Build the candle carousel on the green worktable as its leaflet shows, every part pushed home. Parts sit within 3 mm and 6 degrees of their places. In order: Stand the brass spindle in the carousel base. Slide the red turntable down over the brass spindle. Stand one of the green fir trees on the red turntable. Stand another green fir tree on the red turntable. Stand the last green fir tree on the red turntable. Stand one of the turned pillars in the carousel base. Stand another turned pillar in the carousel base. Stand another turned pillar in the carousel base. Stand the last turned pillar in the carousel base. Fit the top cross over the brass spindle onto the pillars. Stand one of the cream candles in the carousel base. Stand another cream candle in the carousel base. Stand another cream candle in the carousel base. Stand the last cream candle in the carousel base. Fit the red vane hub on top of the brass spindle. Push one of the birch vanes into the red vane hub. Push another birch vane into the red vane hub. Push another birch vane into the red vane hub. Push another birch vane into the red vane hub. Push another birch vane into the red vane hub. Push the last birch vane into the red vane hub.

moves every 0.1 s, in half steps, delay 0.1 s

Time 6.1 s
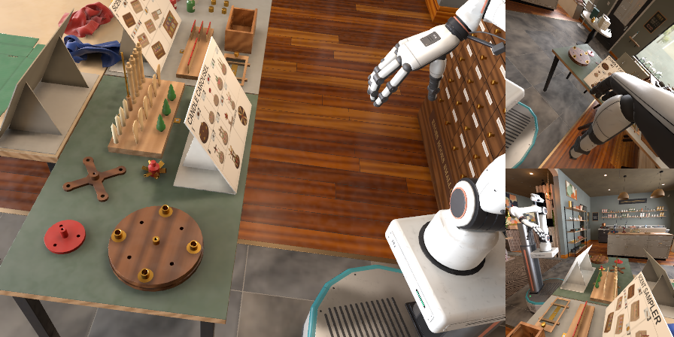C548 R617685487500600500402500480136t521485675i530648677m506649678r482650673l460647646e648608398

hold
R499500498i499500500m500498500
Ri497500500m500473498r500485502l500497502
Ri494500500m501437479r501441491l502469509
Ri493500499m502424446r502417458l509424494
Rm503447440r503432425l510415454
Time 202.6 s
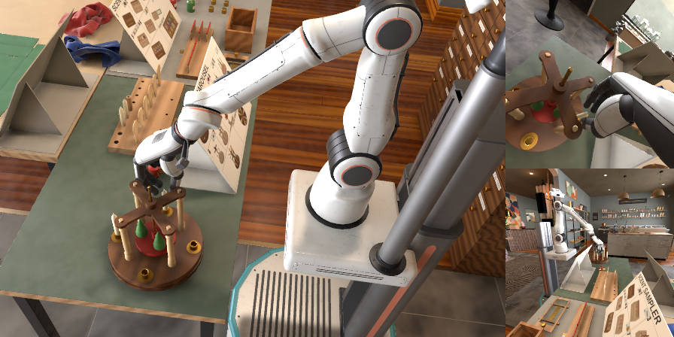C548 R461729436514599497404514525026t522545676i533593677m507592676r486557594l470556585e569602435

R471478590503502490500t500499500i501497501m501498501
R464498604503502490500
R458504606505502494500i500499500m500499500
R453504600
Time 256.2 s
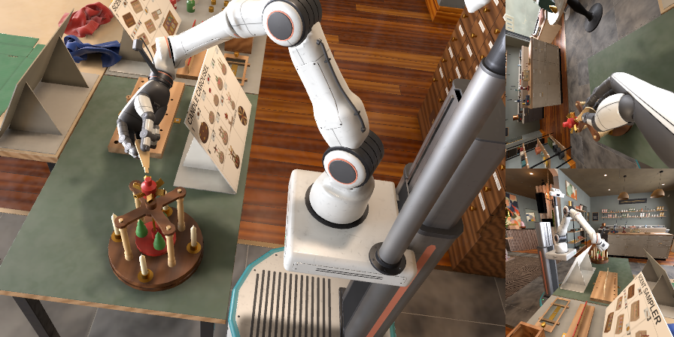C548 R449700442528506404428568483000t523558676i531581677m505576675r486557594l470556585e529620464

R504500492
R503500490
R504502492
R504506495
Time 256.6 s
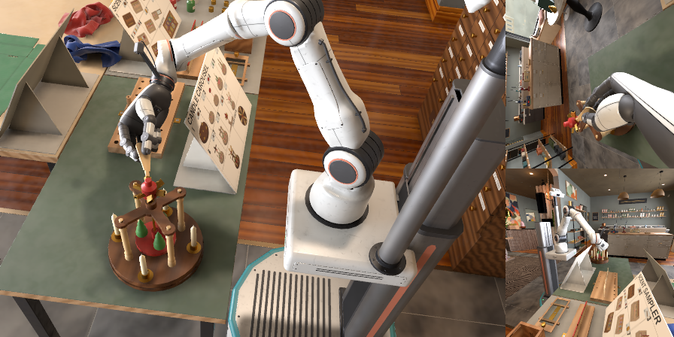C548 R450701439527505404429568483000t523558676i531581677m505576675r486557594l470556585e530619463

R503504498503500500500
R503500498507500503500
R505488494515500504500
R506478491522500507500
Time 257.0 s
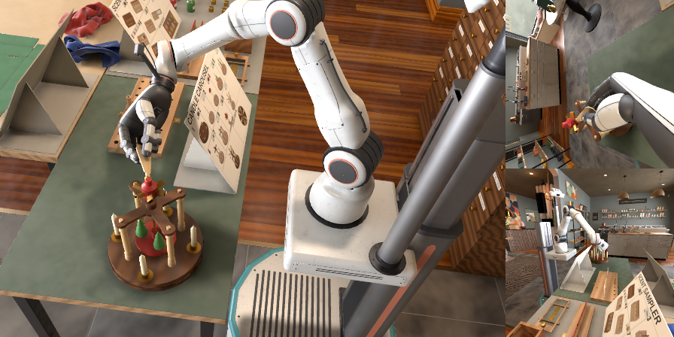C548 R450702439527509404428568486000t523558676i531581677m505576675r486557594l470556585e530619462

R505474487523500508500
R505480487521500505500
R504488492512500503500
hold
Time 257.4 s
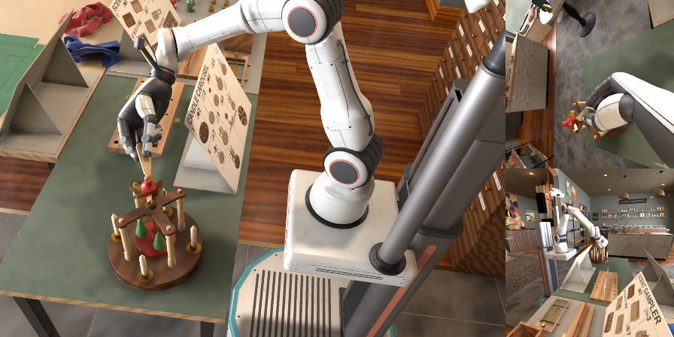C548 R451699436527523406425566495000t523558676i531581677m505576675r486557594l470556585e538613456

R502498499500500500500
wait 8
R503498500
hold
hold
hold
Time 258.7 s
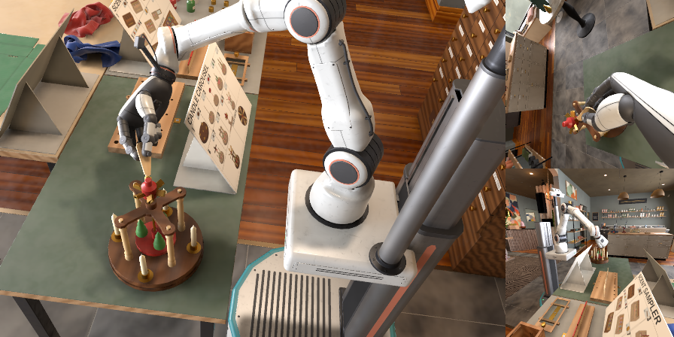C548 R451698436526525407425566496000t523558676i531581677m505576675r486557594l470556585e539612455

R496502498500492500500
R488504494499484498500
R482504488499478498500
R480500485501474502500
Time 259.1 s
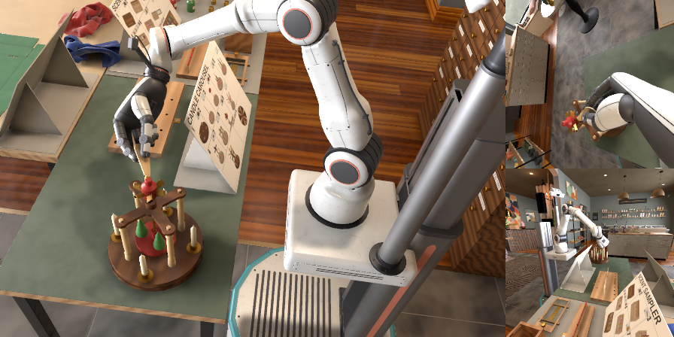C548 R449699435534524409426567490000t523558676i531581677m505576675r486557594l470556585e535614456

R478498483501474502500
R478498483501474502500
R482498481501474502500
R485498479501476502500
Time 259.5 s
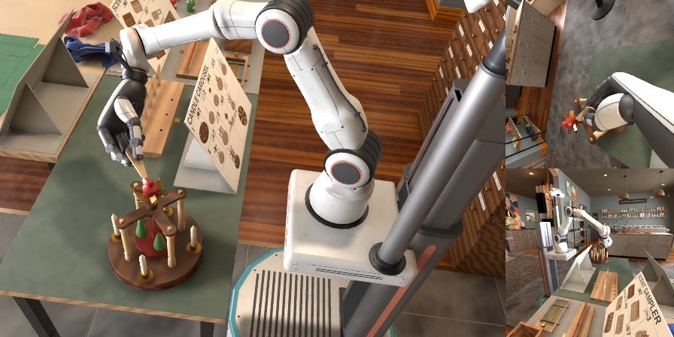C548 R445699433551526418429566477000t523558676i531581677m505576675r486557594l470556585e525620458

R494496482505484504500
R503494488506494505500
R510492490505500504500
R510496493502502503500
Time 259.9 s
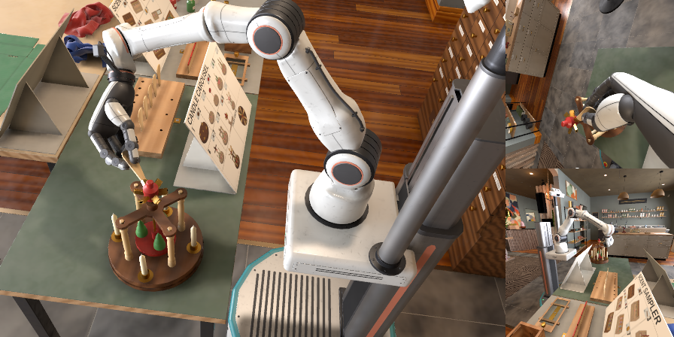C548 R444698430558530425430566472000t523558676i531581677m505576675r486557594l470556585e521623456

R505504497497500500500
R503510498491500494500
R501512502489500491500
R501510504490500493500
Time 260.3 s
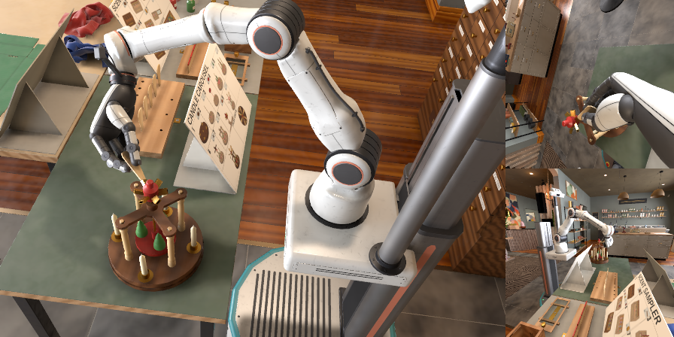C548 R445700429559526424431566470000t523558676i531581677m505576675r486557594l470556585e521623456

hold
R502500499497500500500
R502500499
hold
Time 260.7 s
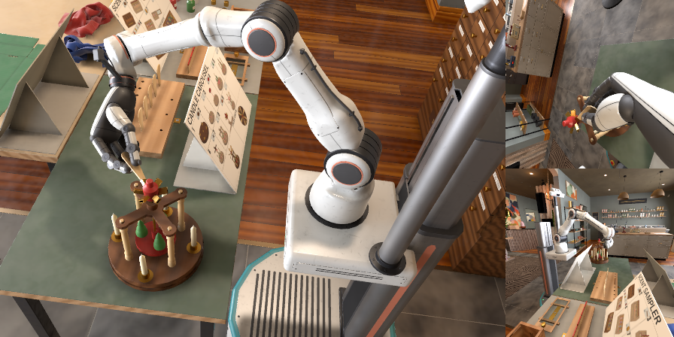C548 R445700429559522423433567467000t523558676i531581677m505576675r486557594l470556585e518626458

hold
hold
Rt500502499i500499499m500499499
Rt499500500i500500501m500499500
Rt500499500i500501500m500501500
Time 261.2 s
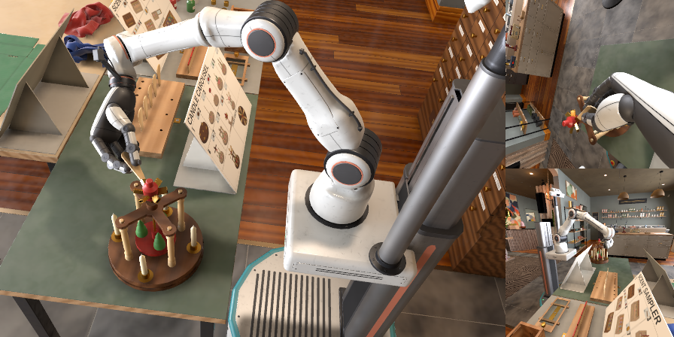C548 R445700429559522423433567467000t523558676i531581677m505576674r486557594l470556585e518626458

Rt500499500i500502500m500502500
Rt500498500i500503500m500503500
Rt500497500i500503500m499504500
Rt499489500i501508500m501510502
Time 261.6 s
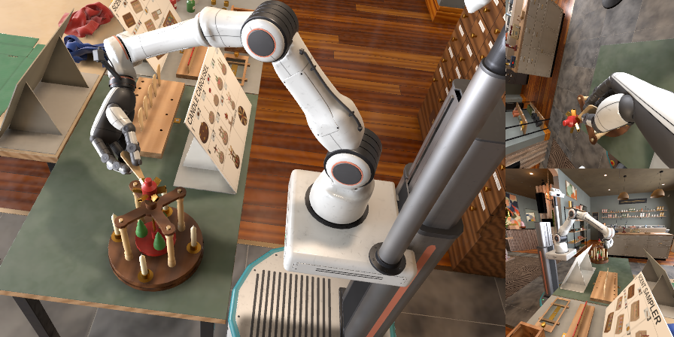C548 R445700429559522423433567467004t523556677i531584678m505578675r486557594l470556585e518626458

Rt499489500i502506500m502509502
Ri502503500m503506502
Rm503502501
R501498502i501499500m502501501
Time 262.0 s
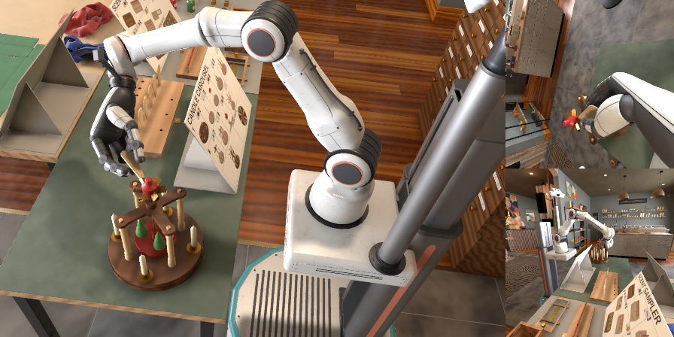C548 R445700429559522423433567467023t522545676i533590678m507588677r486557594l470556585e518626458

R492494516m501501501
R477490533
R462486554502500503500
R459488566506500505500
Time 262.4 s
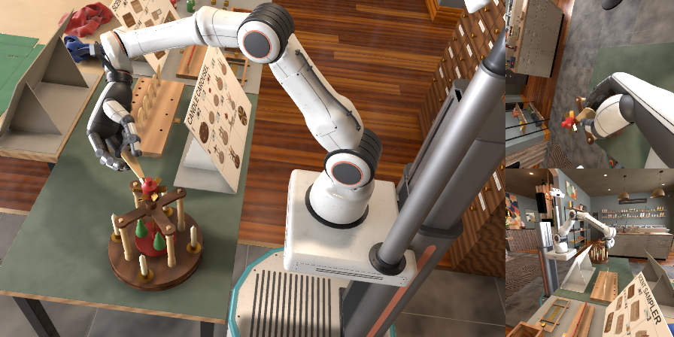C548 R442699433559522423433567467023t522544677i533589678m509589678r486557594l470556585e516628459

R469500567515500514500
R483512559522500521500
R492514555527500525500
R496516550527498525500
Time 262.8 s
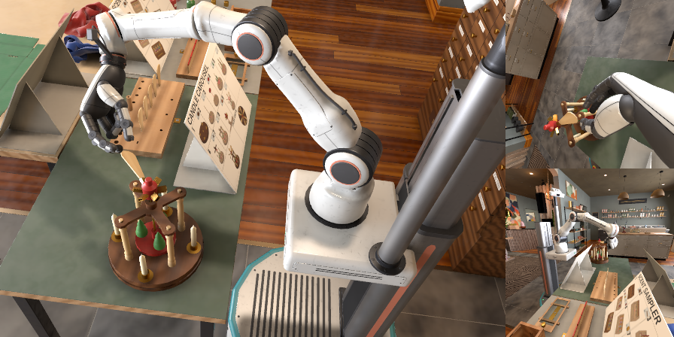C548 R434701449556539427426562476023t522544677i533589678m509589678r486557594l470556585e514633464

R497518551527498525500
R498520556529498526500
R498518563529498526500
R499518567529498526500
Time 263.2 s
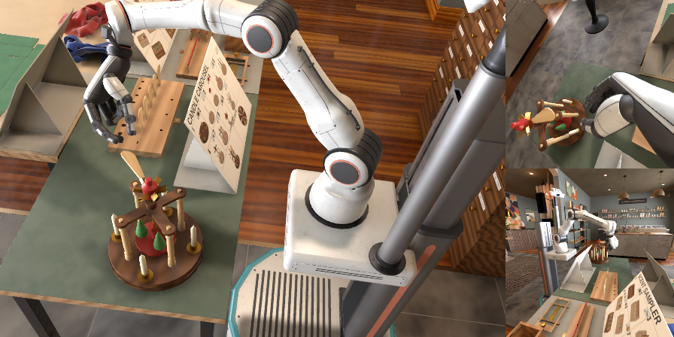C548 R433707461548562438415551486023t522544677i533589678m509589678r486557594l470556585e519628464

R502522572530496525500
R503524576530496525500
R504524578530496525500
R505526580532498524500
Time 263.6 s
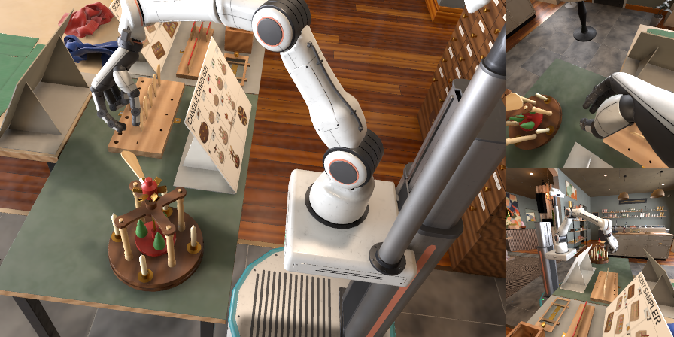C548 R432713478536581454407537492023t522544677i533589678m509589678r486557594l470556585e524624464

R506526577531498522500
R503526574531498522500
R502526572533496523500
R502524565533496523500
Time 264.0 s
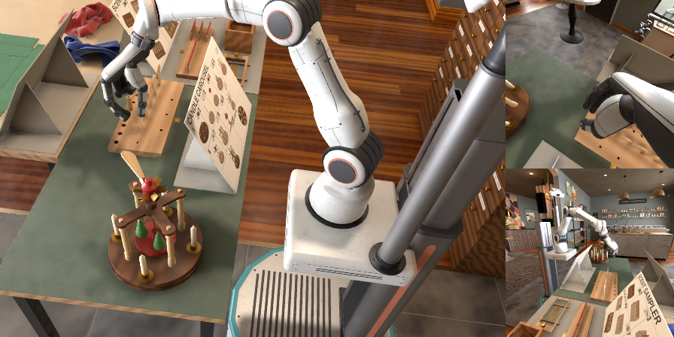C548 R431720496523594474403523497023t522544677i533589678m509589678r486557594l470556585e529620465

R501526560532496521500
R501526556532496521500
R502532555536496519500
R504540551534498517500
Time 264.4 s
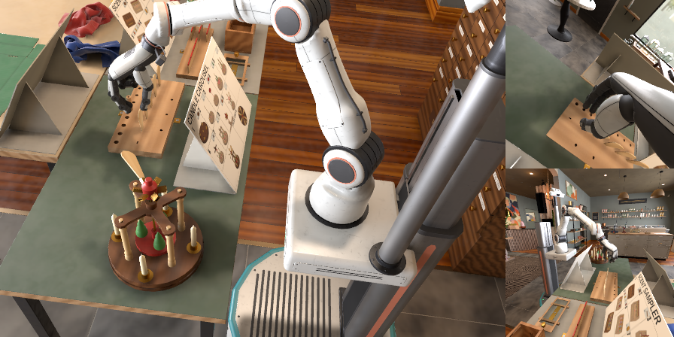C548 R430726511508600497400508497023t522544677i533589678m509589678r486557594l470556585e533618464

R505560538525500511500
R508576521516500506500
R507572510510500503500
R506552501
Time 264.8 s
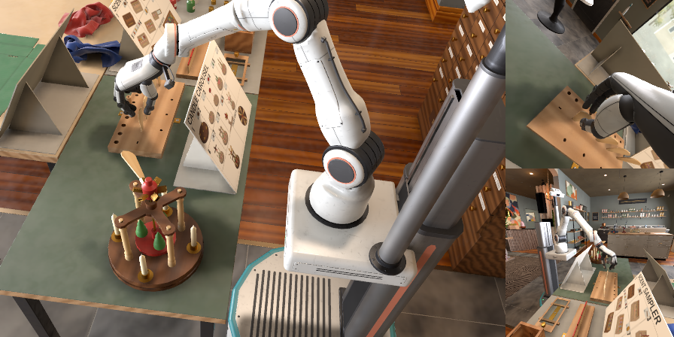C548 R430740519502599513400502497023t522544677i533589678m509589678r486557594l470556585e532619466

R503528498
hold
hold
hold
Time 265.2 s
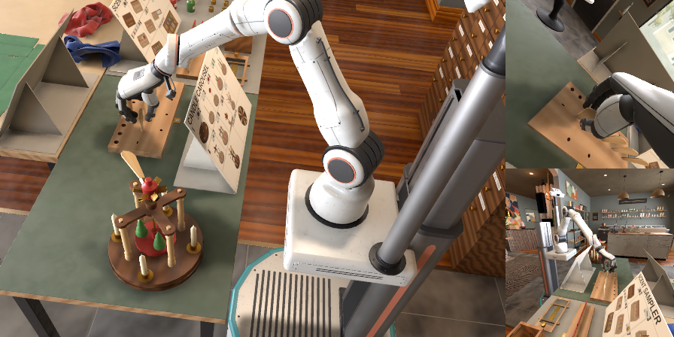C548 R430745519501599514400502498023t522544677i533589678m509589678r486557594l470556585e530621467

hold
R502500499
hold
hold
hold
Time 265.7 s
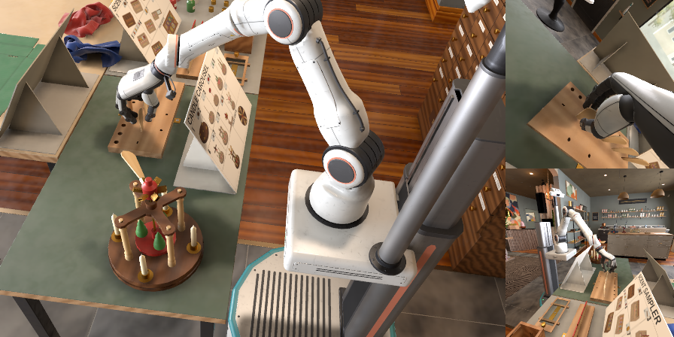C548 R430745519501599514400502498023t522544677i533589678m509589678r486557594l470556585e530621467

R500498500
R498498501500498500500
hold
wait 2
R502498499t499505500i498497500m499496499
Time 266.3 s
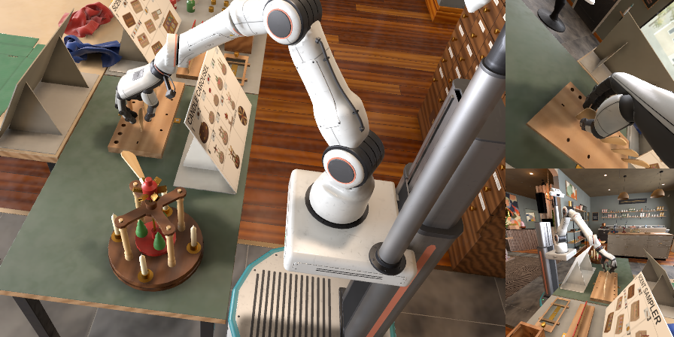C548 R430745520501599514400502497023t522544677i533589678m509589678r486557594l470556585e530621468

hold
Rt500505500m499496499
Rt501506500i499497500m499496499
Rt501506499m499496499
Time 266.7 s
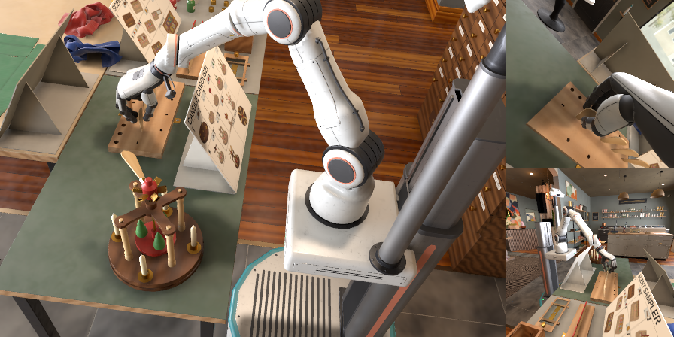C548 R430745520501599514400502497015t521549677i531586678m508585677r486557594l470556585e530621468

Rt501507499i499497500m499496499
Rt501508499i499497500m499496499
Ri500496500m499496499
Ri500496499m500496499
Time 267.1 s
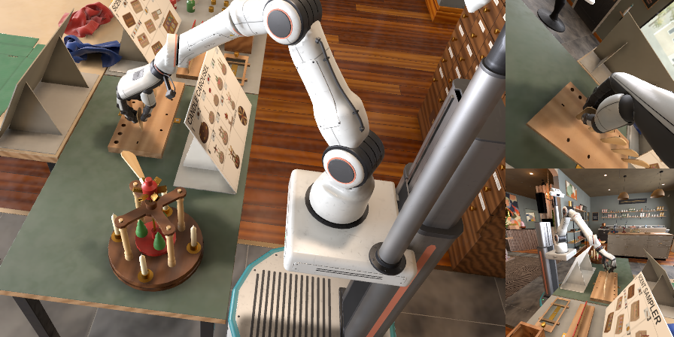C548 R430745520501599514400502497003t523557676i530583678m506580676r486557594l470556585e530621468

Rt500505498i500494498m500496498
Rt500507497m500495498
Rt500508497
R502496499t500506498m500497499
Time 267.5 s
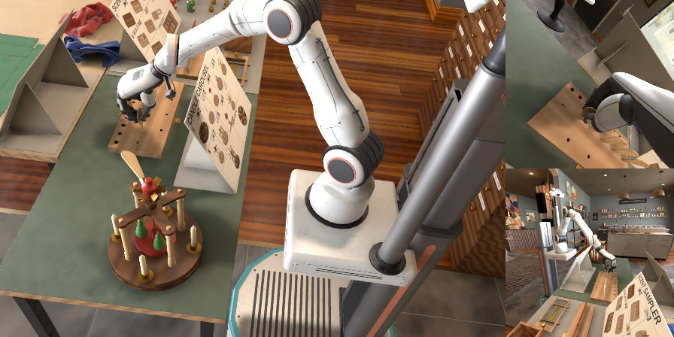C548 R430745520501599514400502497000t523559676i531580677m506577675r486557594l470556585e530621468

R500492500t500505499i499497499m500499499
R500488500
R500484500i500497499m500498499
R502482499
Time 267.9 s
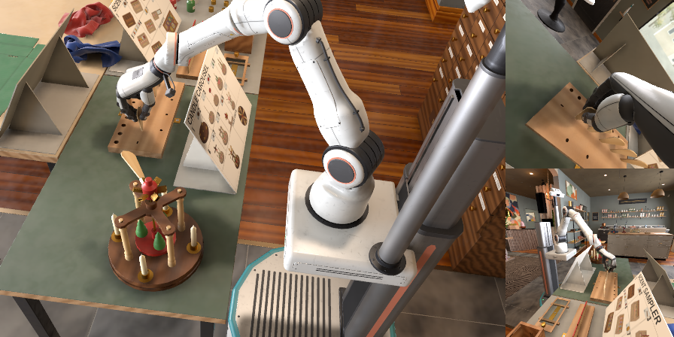C548 R429744520501599514400502497000t523559676i530580677m506578675r486557594l470556585e530621467

R502482499
R502484499
R502480499
R502476499
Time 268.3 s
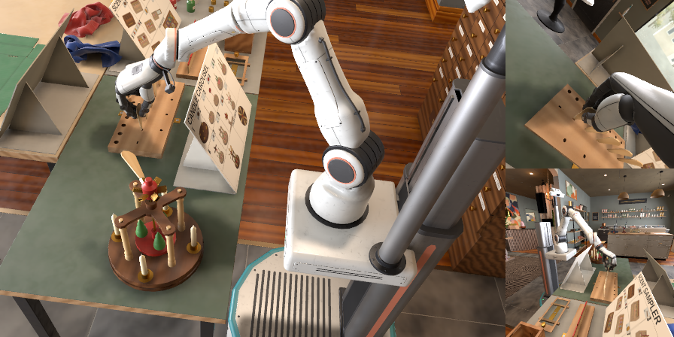C548 R429741520501599514400502497000t523559676i531580677m506578675r486557594l470556585e531620466

R502482499
R502492499
hold
hold
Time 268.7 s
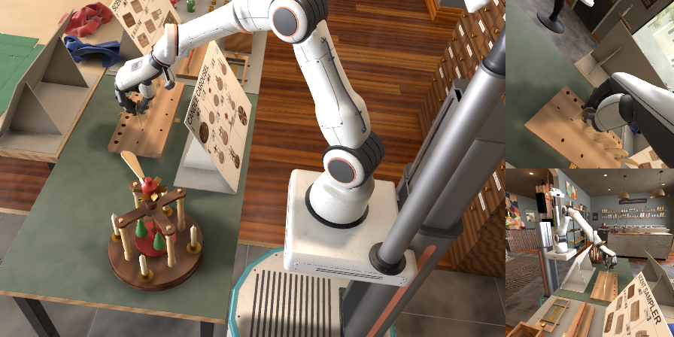C548 R429738520501599514400502497000t523559676i531580677m506578675r486557594l470556585e532619466

R503478493500496500500
R505458487503492498500
R509450471508484494500
R515454455510476490500
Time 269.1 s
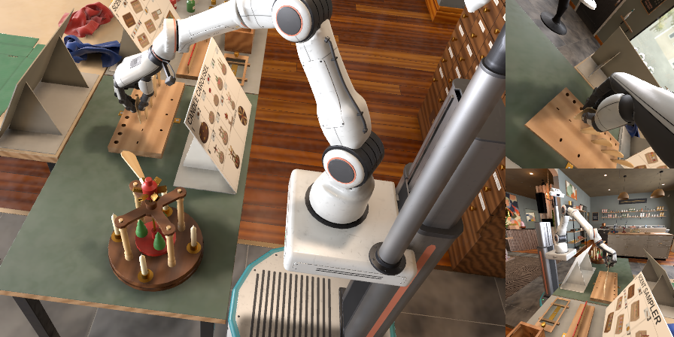C548 R430734519501599515400502494000t523559676i531580677m506578675r486557594l470556585e534617464

R519458447512472486500
R520462446514470485500
R522466445514468485500
R525466445513468483500
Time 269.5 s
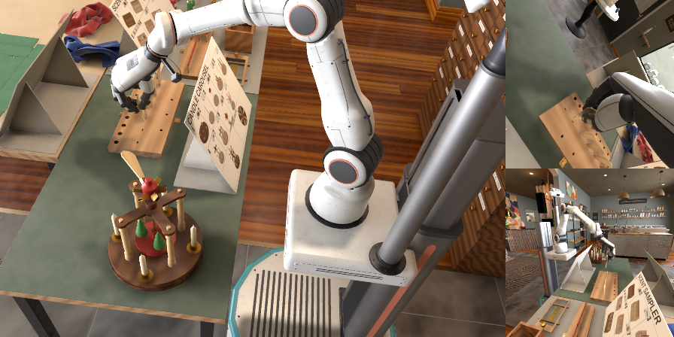C548 R434724507506596527405513472000t523559676i531580677m506578675r486557594l470556585e539612457

R527466444514468482500
R528468443514470482500
R530468442514470482500
R530466442514470482500
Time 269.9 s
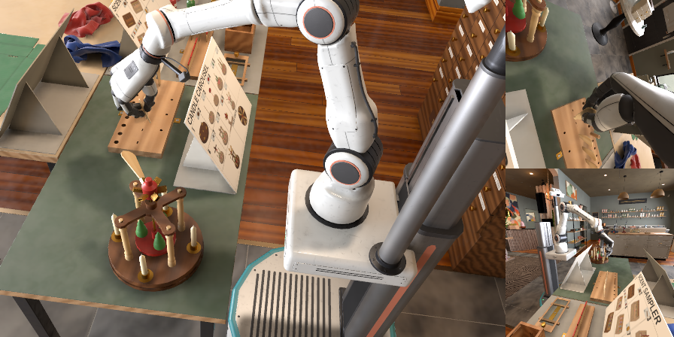C548 R439718498509592538414526455000t523559676i531580677m506578675r486557594l470556585e544609450

R530466439513470481500
R531466436513470481500
R533464432514470482500
R533464430513472481500
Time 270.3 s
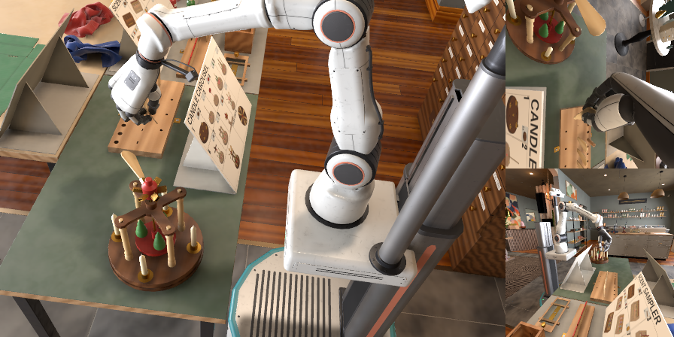C548 R445710486509586551431542441000t523559676i531580677m506578675r486557594l470556585e550606444

R534464427513472481500
R534464424513472481500
R538464419513470481500
R538466419513470481500
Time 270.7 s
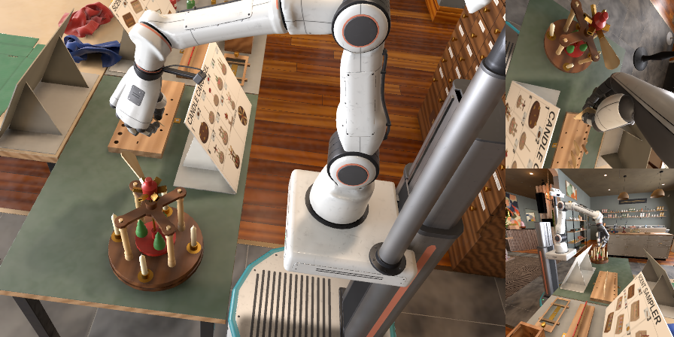C548 R452702470507578562451557434000t523559676i531580677m506578675r486557594l470556585e557603438

R540468418516472481500
R540470418516472481500
R538472416515472480500
R538474416515472480500
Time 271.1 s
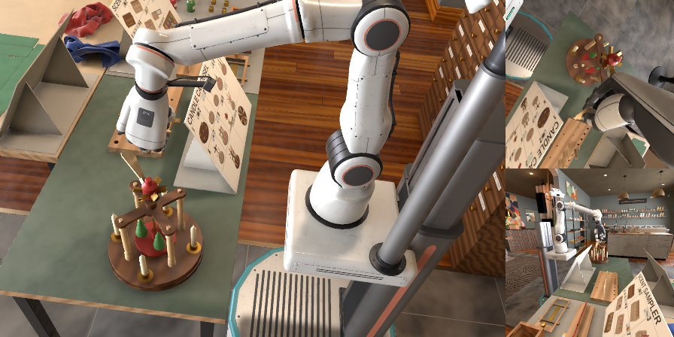C548 R461694451500568573477571433000t523559676i531580677m506578675r486557594l470556585e563602434

R537478417516472481500
R535482418516472481500
R533486420516472481500
R531490424516474481500
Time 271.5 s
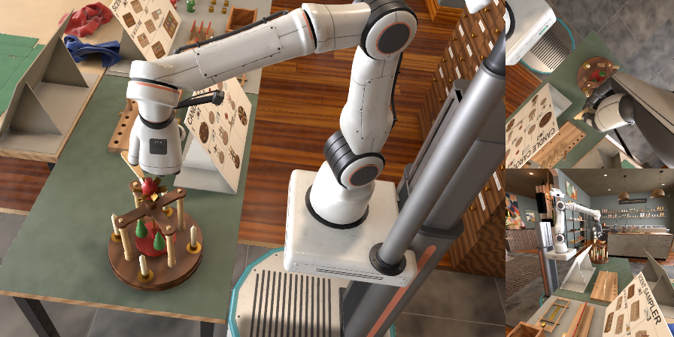C548 R467689436492560579499580439000t523559676i531580677m506578675r486557594l470556585e564602432

R531494426517474483500
R529496427519474482500
R524500431519474482500
R522504435518474484500
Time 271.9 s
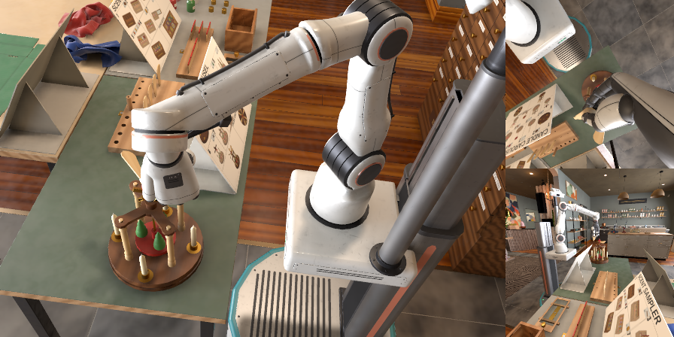C548 R473687420482551584520586453000t523559676i531580677m506578675r486557594l470556585e561603427

R522508438520474483500
R521508440521474485500
R519510444521472485500
R517512448521474485500
